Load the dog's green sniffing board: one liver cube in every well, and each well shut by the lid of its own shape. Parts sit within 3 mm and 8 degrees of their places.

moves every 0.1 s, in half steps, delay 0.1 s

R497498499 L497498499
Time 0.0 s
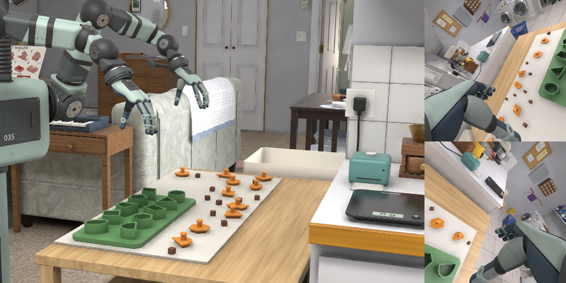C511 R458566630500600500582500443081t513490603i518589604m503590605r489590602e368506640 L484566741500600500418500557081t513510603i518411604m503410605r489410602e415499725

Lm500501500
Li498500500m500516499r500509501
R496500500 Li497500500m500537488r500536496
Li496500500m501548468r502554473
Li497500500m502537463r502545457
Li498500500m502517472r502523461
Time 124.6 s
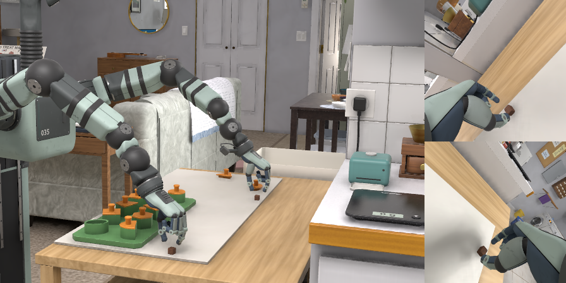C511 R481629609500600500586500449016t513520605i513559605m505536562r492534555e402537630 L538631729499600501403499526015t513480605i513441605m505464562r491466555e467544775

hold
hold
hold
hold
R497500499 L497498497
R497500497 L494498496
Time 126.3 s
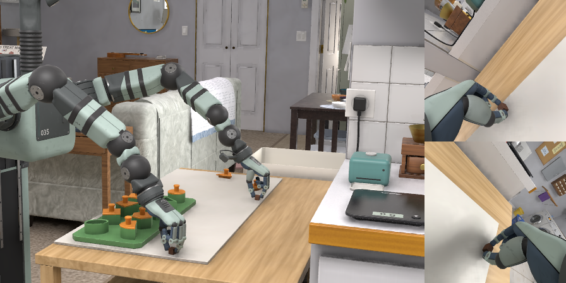C511 R481633608500600500586500448005t513527605i513553605m505536562r492534555e404541630 L538635729500600501403500525005t513473605i513448606m505464562r491466555e468547773

Rt500504499i501496499 L492482497t501491497i501509497m500500498r500500498
R498496501t500508497i501492497m500500498r500500498 L486466493t501487496i502511496m500500497
R494482502t501512496i502489496m500500497 L461450479500502500500t501488496r500500497
R489462505t501511496r500500497 L435444464500504500500i502511496m500500497
R473440513500492500500t501511496i502489497m500500497 L413448451500506500500r500500498
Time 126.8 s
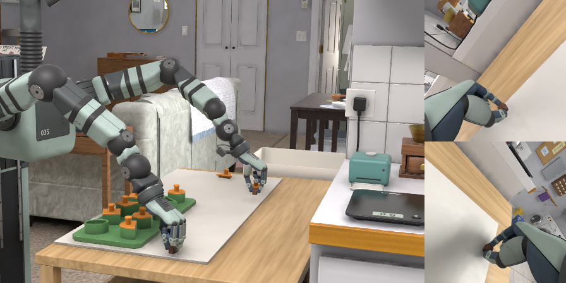C511 R481632609500600500586500449003t513529604i513551605m505536560r492534554e403540630 L534629727500600501403500525003t513472604i513450605m505463560r491466553e467542774

R452426524500482500500m500500497r500500498 L399456442500508500500m500500497r500500498
R426430537500470500500r500500498e424428477 L393466438500508500500
R407442549500460500500m500500497r500500498 L392474436501508502500m500500497r500500498
R395460556500454500500 L392482436501510502500e489476461
R390474560501454502500m500500498r500500498 L391486434500510500500m500500498r500499498e489478453
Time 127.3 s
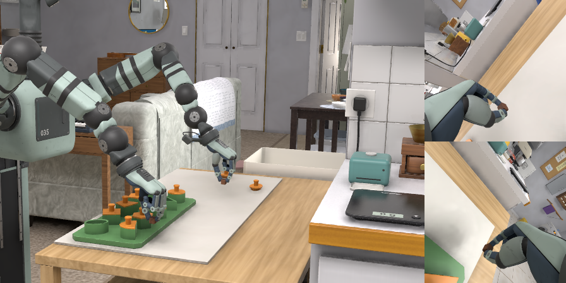C511 R466615616500600499594499467002t513529604i514551605m505537556r492534551e387522626 L509618712500600501405500532003t513472604i513450605m505463556r491466550e461530772

R389492561501454502500 L392494436500508500500m500500498r500499498
R390506560503454501500m500501498r500501498 L393500438500508500500
R401528553503456501500 L398508440500508500500
R417546545500456500500 L409516446501508502500m500499499r500499499
R450556527500464500500 L435528462501508502500
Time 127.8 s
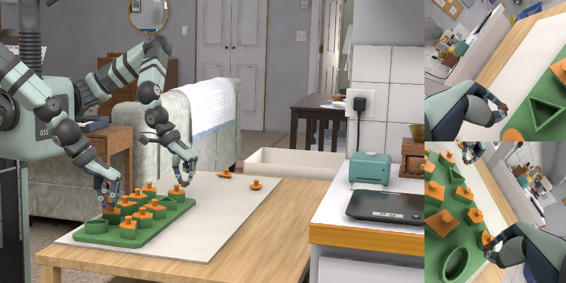C511 R438615631500600500600500508003t513529604i514551605m506537553r492534548e364516619 L480617695501600500408500540003t513472604i513450605m505463554r491465548e457524755

R481554512501474502500t502511497r499501499 L459534478
R497542503 L482532492498502501500
R499528503500496500500 L496524500
R499512503 L499512503
R499502503
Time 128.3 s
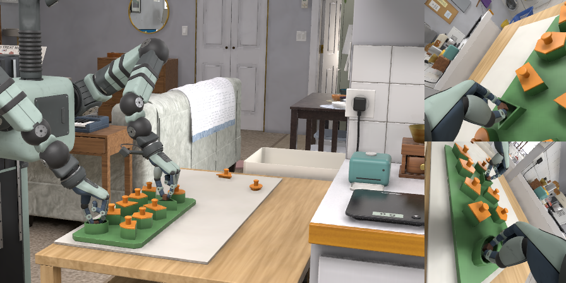C511 R431627634500600500596500528003t513529604i514551605m506538553r491536547e365524613 L471625688500600500410500543003t513472604i513450605m505462553r491464547e456527745

hold
hold
hold
hold
R499498503 L500498504
R500498504 L500500506
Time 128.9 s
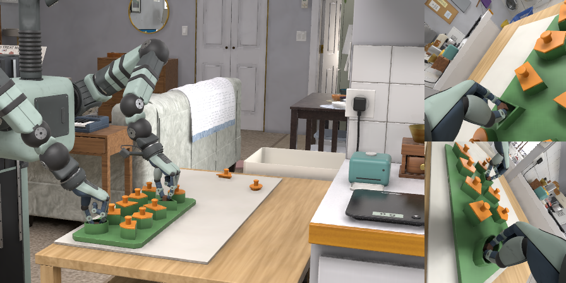C511 R431628635500600500596500528003t513529604i514551605m506538553r491536547e365525613 L470625688500600500410500543003t513472604i513450605m505462553r491464547e456527745

hold
R499498503
hold
hold
R499498498504496500500t501505498i501494498 L497500503495498498500t501494498i501506498
R498498496508494499500t501500500i500499500 L497500503492496497500t499500500i500501500
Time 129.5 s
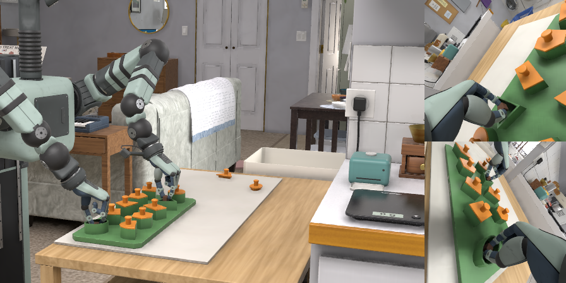C511 R431627635500600500596500529003t513529604i514551605m506538553r491536547e365525613 L471625689500600500410500543003t513472604i513450605m505462553r491464547e457527745

Rt500499500i500501500 L499500503495498498500t500501500i500499500
L499498503497500499500
Rt500499500i500501500 L499498503t500501500i500499500
R499496503i500501500 Li500499500
R498490501t500495500i500505500 L499492503t500505500i499495500e502500506
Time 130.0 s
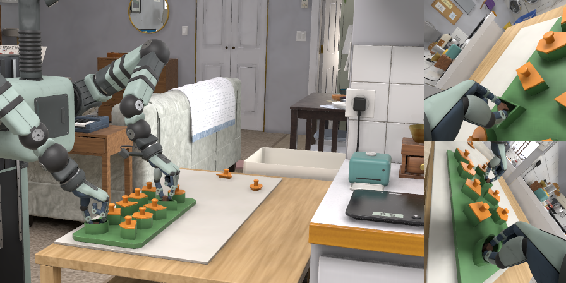C511 R431627634501600504595498531006t513527605i513553606m506538553r491536547e364526611 L470625689501600496409503542007t512474604i513448606m505462553r491464547e457528746

R498484501t499491500i499508500m500499504r500499504 L500482506t500508500i499492500m500499503r500501504e501496513
R499474503t499489500i499510500m500499506 L506468519t500507500m500501506e499486530
R501466502t499488500i499511500m500499507r500500505 L513458538t500504500m500501504r500501504
R500464500500504500500t500488500i500511500m500500505r501499505e483484507 L525456567m500501506r500501504
R501464497500508500500t500488500i500511500m500500504e484484509 L534460594r500501504
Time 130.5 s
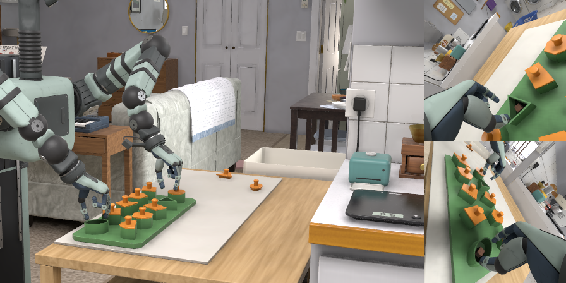C511 R431621634501600504595498530024t512515605i512565606m506536559r491535552e361523613 L473618694501600496409503542017t512482604i512440606m505463558r491465551e457524752

R506464493498514501500t500489500i500509500e487482512 L539468607m500500504
R507468491499516503500r500500501e493480514 L543478612503502501500r500500502
R510470487498518501500 L544486614
R510470483498518501500 L544492614
R510472481498518501500 L544496614502502499500
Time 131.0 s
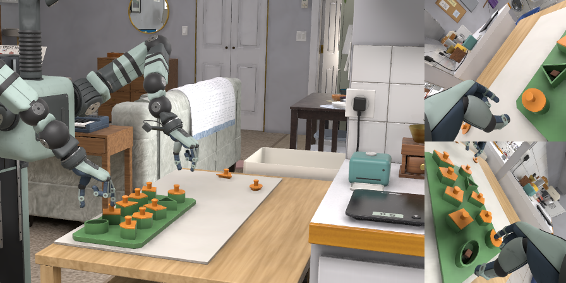C511 R433613631501600503599499517042t512502605i512576606m506536562r492534555e357518616 L484612723501600497409502542018t512482604i512440606m506463562r491466555e455525788

R511474480500520500500 L545498616e458576625
R512476478500520500500 L545500616e452590615
R512478478498518501500 L544504614503502501500e451598596
R511480474498518501500 L545508611e457616574
R513482473498518501500 L543512612e458618556
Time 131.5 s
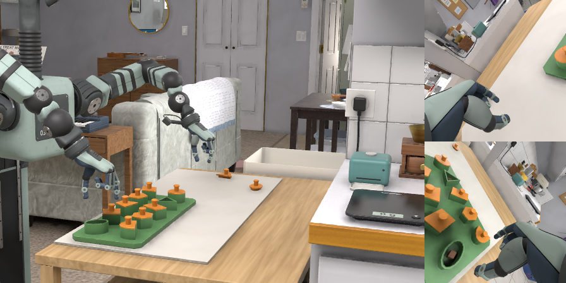C511 R437606625500600502600500499042t512502605i512576606m506536562r492534555e357514620 L497612754500600499410501544018t512482604i512440606m506463562r491466555e443547821

R515484472498518501500 L542516613503500501500e461594536
R513484473498518501500 L542516613e467568524
R512486471498520501500 L542520613504502498500
R515486472499520498500 L540526609
R514486471497518499500 L540530598502502499500
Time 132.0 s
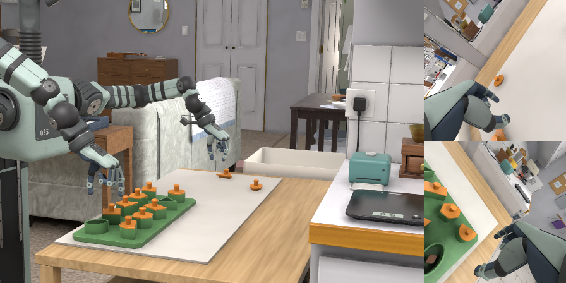C511 R441602618500600500598500482042t512502605i512576606m506536562r492534555e360512623 L508617784499600500411499545018t512482604i512440606m506463562r491466555e433571831

R514488471498518501500 L536536587
R514490471498514501500 L522538558504500498500
R512490471500510500500 L510534530504500498500
R506494483500506500500 L502518510
L498504501
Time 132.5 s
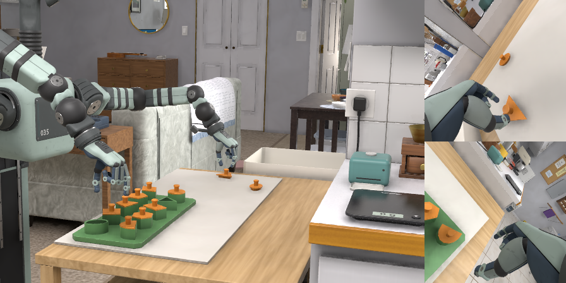C511 R445600611500600500595500469042t512502605i512576606m506536562r492534555e363511624 L515627801499600501411498546018t512482604i512440606m506463562r491466555e431573832

hold
R497498499
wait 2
R497500497 L497496497
R496500495 L496496495
hold
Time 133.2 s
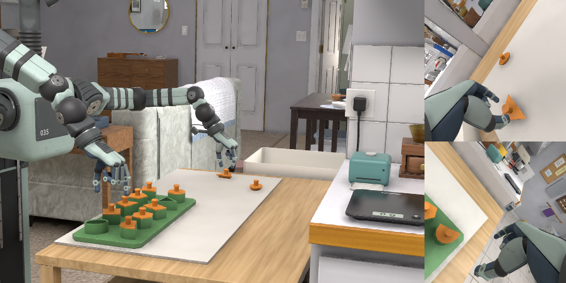C511 R446600610500600499595500469042t512502605i512576606m506536562r492534555e364511624 L515627801499600502411498545018t512482604i512440606m506463562r491466555e431573832

hold
hold
L497508499t500497500i500504500
L496520500t500495500i500507500
L496524500
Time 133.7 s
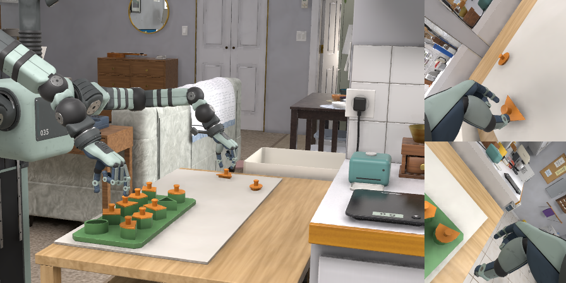C511 R445600610500600499595500469042t512502605i512576606m506536562r492534555e364511624 L515629800499600502411498545016t512481604i512441606m506463562r491466555e431574832

L497520499t501496500i501507500
L497510499t500496500i501507500
R497500499 Lt500496500i501507500
Lt500496500i501507500
Lt500499500i500503499
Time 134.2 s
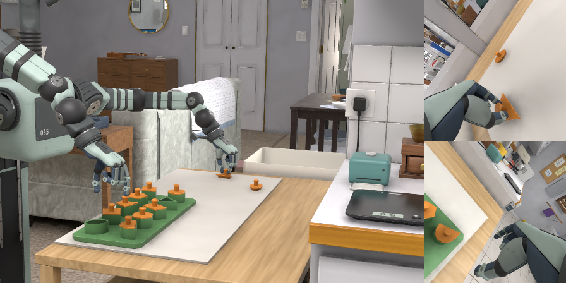C511 R445600610500600499595500469042t512502605i512576606m506536562r492534555e364511624 L515632800499600502411498545006t512475605i513451606m506463562r491466555e431574832

Lt501495498i501507497
L497496499t501491497i502511495m500500497r500500497
L496482495t501488496i502512495
L492464486i502511496
L482450460500496500500m500500497r500500498
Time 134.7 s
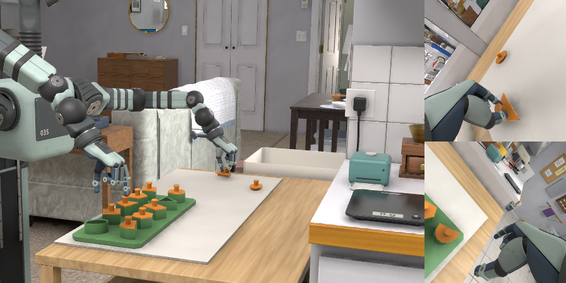C511 R445600610499600499595500469042t512502605i512576606m506536562r492534555e364511624 L515630799499600502411499545004t512474604i514453605m506463560r491466553e431574832

L470442432500492500500r500500498
L460444408500490500500m500500497r500500498
L454450392500486500500
L450458382500484500500t502489497m500500498r500500498
L450464378500482500500
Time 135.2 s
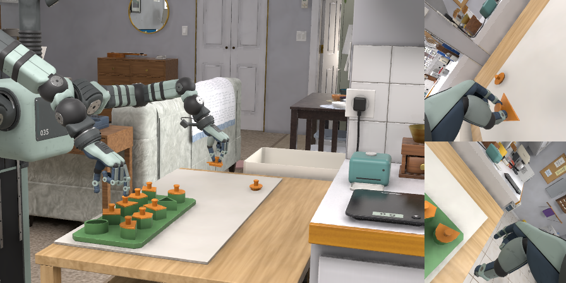C511 R445600610500600499595500469042t512502605i512576606m506536562r492534555e364511624 L506617777500600502407499537003t512474604i514453605m506463556r491466550e433570831

L450470378500482500500m500500498r500499498
L448474377498482501500
L448480377498482501500
L448482377499484498500m500499498r500499499
L447486375499484498500
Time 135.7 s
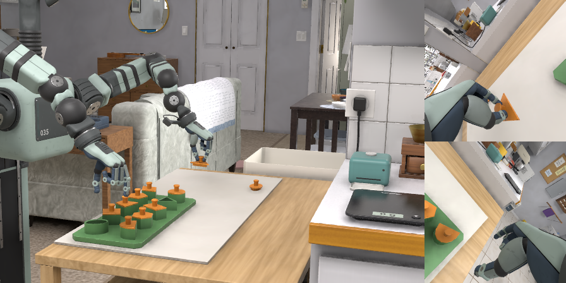C511 R445600610499600499595500469042t512502605i512576606m506536562r492534555e364511624 L493610745501600502402500522004t512474604i514453605m506463554r491465548e449541813

L447490375497482499500
L447496375497482499500
L447500375497484499500e488452317
L447508375498484501500e462462317
L450516378499482498500e454486329
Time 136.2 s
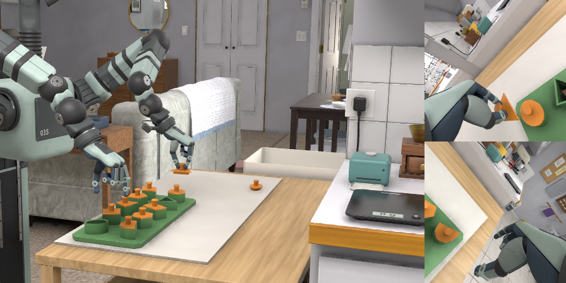C511 R445600609500600499595500469042t512502605i512576606m506536562r492534555e364511624 L480609711502600501400502508004t512474604i514453605m506462552r491464547e455520766

L457530394499484498500e463518355
L463542416497484499500e465530383
L478544451497488499500e470528415
L490538480497492499500e483524448
L497522497e495516476
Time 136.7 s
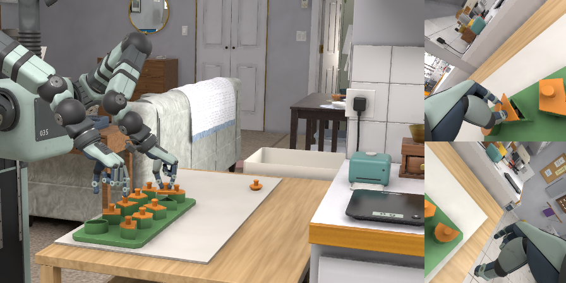C511 R445600609500600500595500469042t512502605i512576606m506536562r492534555e364511624 L471619689503600501400503494004t513474604i514453605m506462552r491464547e445522730

L498508501500498500500e501510491
L499500503
hold
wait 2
L500498504
L500500506
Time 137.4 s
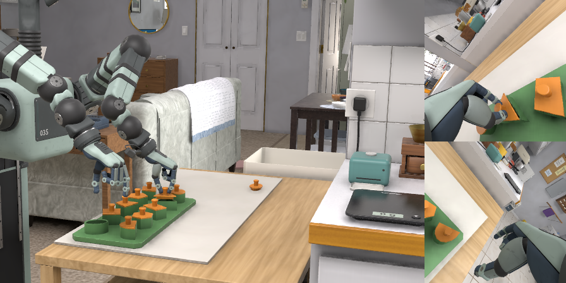C511 R445600609500600500595500469042t512502605i512576606m506536562r492534555e363511624 L471621688503600501400503492004t513474604i514453605m506462552r491464547e444524728

hold
Lt503489497
hold
hold
L501500502502498499500
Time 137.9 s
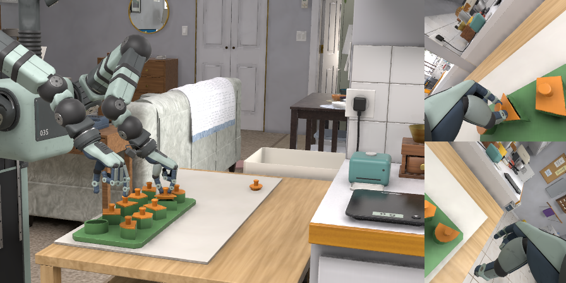C511 R445600609500600500595500469042t512502605i512576606m506536562r492534555e363511624 L471621689503600501400503492004t513474604i514453605m506462552r491464547e444524728

L501500502504498498500
L501500502504498498500
L501500502
L501504502
L499508503
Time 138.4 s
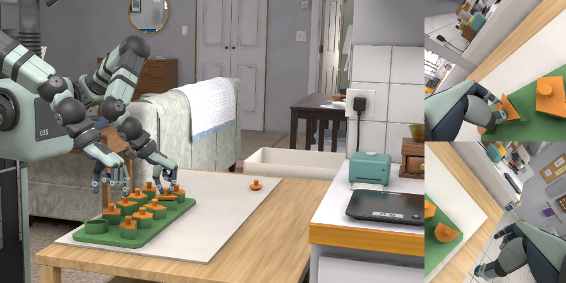C511 R445600609500600500595500469042t512502605i512576606m506536562r492534555e363511624 L471622689504600503401504491004t514474604i514453605m506462552r491464547e444525726

L499510503
L499510503
hold
L499502503
hold
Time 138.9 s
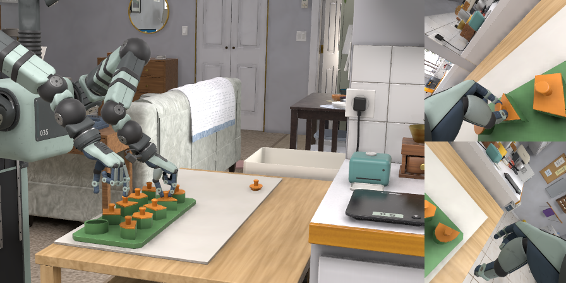C511 R445600609500600500595500469042t512502605i512576606m506536562r492534555e363511624 L471624689504600503400504491004t514474604i514453605m506462552r491464547e444526725

hold
L499500503t501492498i501508497
Lt500497499i500503499
L499500503t500501500i500499500
hold
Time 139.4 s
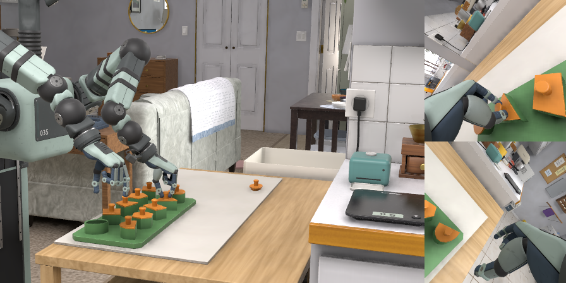C511 R445600609500600500595500469042t512502605i512576606m506536562r492534555e363511624 L471624689504600503400504491004t513474604i514452606m506462552r491464547e444527725

Lt500501500i500499500
Lt500501500
L499492503t501503500i500497500
L499480503t500507500i499491499m500501502r500501502
L500462504t500508500i499489499m500500504r500501504
L505446511t499506500i499492500m500501507r500501504
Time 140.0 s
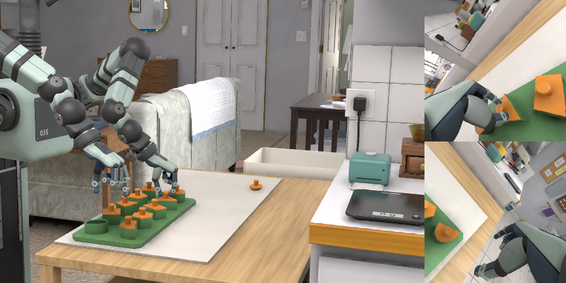C511 R445600609500600500595500469042t512502605i512576606m506536562r492534555e363511624 L471623689504600503401504491011t514478604i514448606m506462553r491464548e444525726

L530444535500502500500t499503500m500501506r500501505
L556450563500506500500t499500500m500501506r500501504
L575464584499510503500t500498500
L583480592499512503500r500500502
L584490595501514502500e539504616
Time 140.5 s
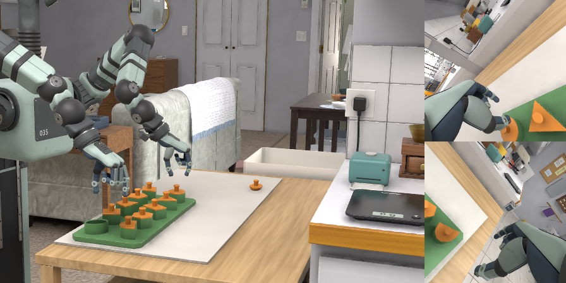C511 R445600609500600500595500469042t512502605i512576606m506536562r492534555e364511624 L482610700503600503400504495019t513483604i513440606m506464561r491466554e447516743

L583494592500514500500e534514616
L583498592498514501500
L583502592498514501500
L583506593500514500500
L583510593500514500500
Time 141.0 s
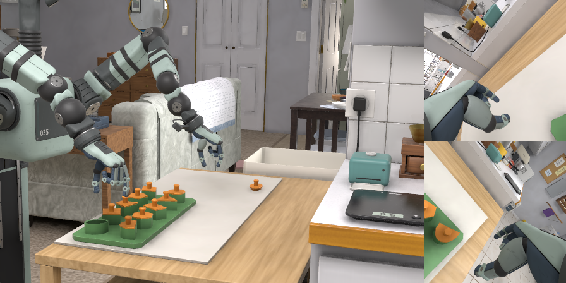C511 R445600609500600500595500469042t512502605i512576606m506536562r492534555e363511624 L504609725502600502400502507018t513482604i513440606m506464562r491466555e454519774

L583512592498514501500
L582516590498514501500
L582524590500514500500
L577532587500514500500
L569542578500514500500
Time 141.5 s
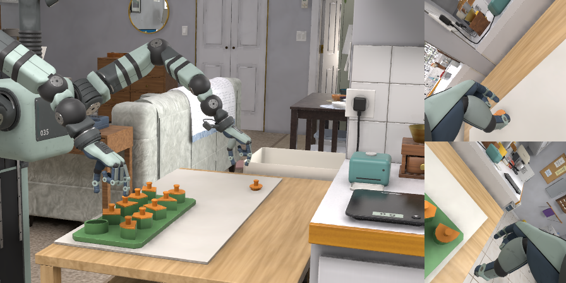C511 R445600610500600499595500469042t512502605i512576606m506536562r492534555e363511624 L527614749501600501402500519018t513482604i513440606m506464562r491466555e456530793

L556550563500514500500
L532550537500512500500
L512542513500508500500
L498522501
hold
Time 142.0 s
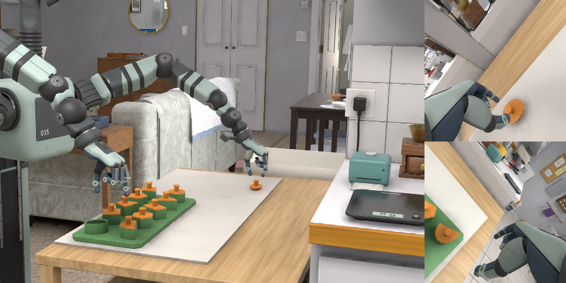C511 R446600610500600499595500469042t512502605i512576606m506536562r492534555e363511624 L539627763499600501405499530018t513482604i513440606m506464562r491466555e460541795

L497498499
hold
L497498499
L497500499i500502500
L497508499t500496501i500506500
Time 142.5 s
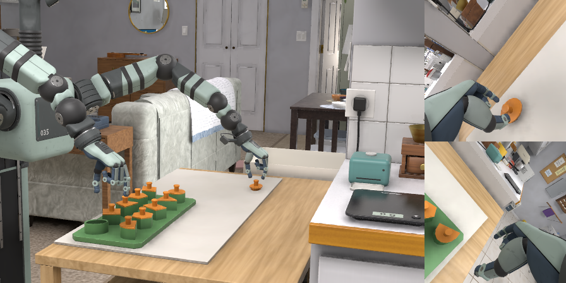C511 R445600610500600499595500469042t512502605i512576606m506536562r492534555e363511624 L539628763499600501405499530017t513482604i513440606m506464562r491466555e461541795

L497518497e508520499
L499522498t500496500i500506500e508522499
L498520501t500494500i501506500e507516495
L498510501t500494500i501506500e506508493
Li501506500
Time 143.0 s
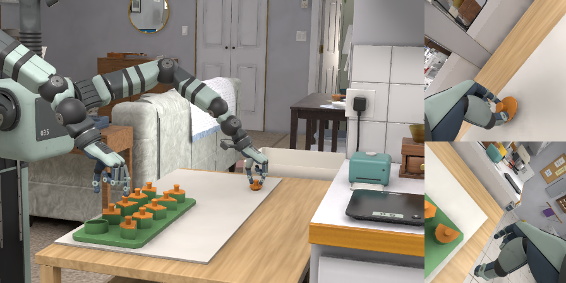C511 R445600610500600499595500469042t512502605i512576606m506536562r492534555e363511624 L539633762499600501405499530008t513476605i513448606m506464562r491466555e462544795

L497498499t499494500i500506500
Lt500496499i500504499
Lt501492497i501508497m500500499r500500499
L497496499t502488496i502512495m500500497r500500497
L494482496t501488496i502512495
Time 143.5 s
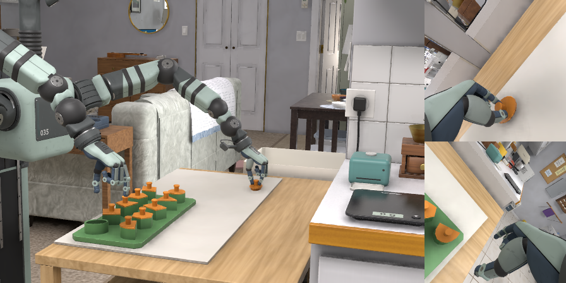C511 R445600610500600499595500469042t512502605i512576606m506536562r492534555e364511624 L539633762499600501405499530003t513473605i513451606m506464562r491466555e462545795

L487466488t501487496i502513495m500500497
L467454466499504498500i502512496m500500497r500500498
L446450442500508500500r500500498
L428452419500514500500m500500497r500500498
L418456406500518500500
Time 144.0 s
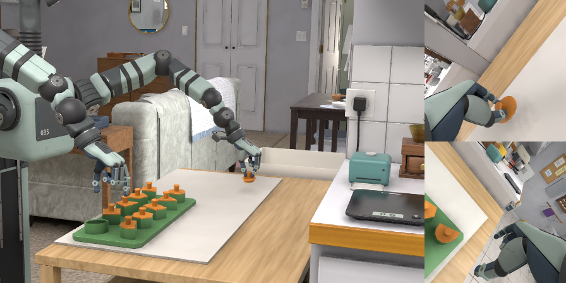C511 R445600610500600499595500469042t512502605i512576606m506536562r492534555e363511624 L531623753500600501406499534003t513473604i513451606m506463557r491466551e459538796

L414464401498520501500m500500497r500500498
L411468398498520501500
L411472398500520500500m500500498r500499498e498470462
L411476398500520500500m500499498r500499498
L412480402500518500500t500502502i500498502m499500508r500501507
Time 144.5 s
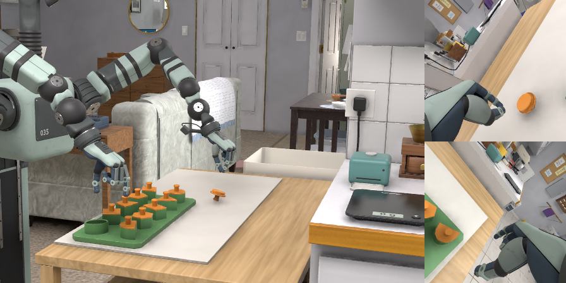C511 R445600610500600499595500469042t512502605i512576606m506536562r492534555e364511624 L508615726500600500414500551000t513466603i514458604m506463554r491465549e456528790

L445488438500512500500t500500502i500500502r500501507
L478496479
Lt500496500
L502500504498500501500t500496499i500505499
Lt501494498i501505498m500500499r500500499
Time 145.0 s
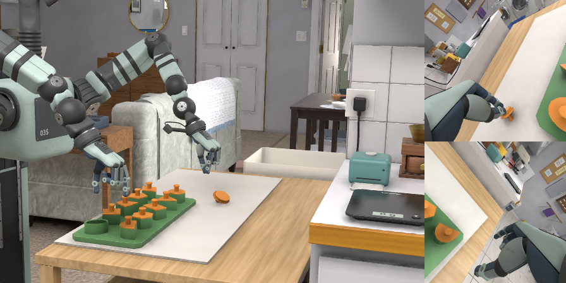C511 R445600610500600499595500469042t512502605i512576606m506536562r492534555e364511624 L499613715500600500418500557000t513467605i514458605m505463562r491466555e456523782

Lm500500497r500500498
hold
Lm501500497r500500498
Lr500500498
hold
